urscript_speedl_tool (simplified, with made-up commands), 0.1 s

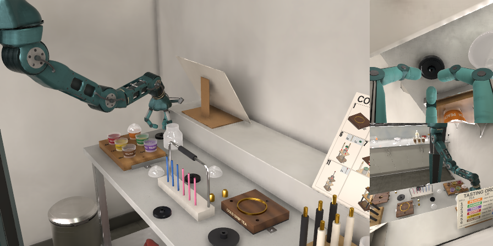R -125 694 1732, 0 100 0, -37 0 -93, 31, tips 0 -27 137, 18 10 137, -20 11 137. Base. Camera 736, -1 36 93, 100 3 0

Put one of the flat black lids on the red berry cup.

speedl(in_tool([0.000, 0.000, 0.000, 0.00, 0.00, 0.00]), a=5)
rq_move(212)
set_thumb([0.000, 0.015, 0.000])
set_index([0.000, 0.000, 0.000])
set_middle([0.000, 0.000, 0.000])
set_base([0.000, 0.000, 0.00])
